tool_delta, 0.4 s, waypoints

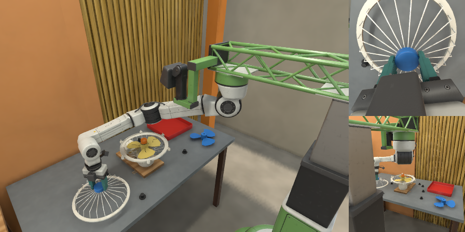R -363 751 685, 0 100 -1, -99 0 11, 50. Base. Camera 873, 0 48 88, 100 1 0

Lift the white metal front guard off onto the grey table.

R499500546499499499490 B500500500
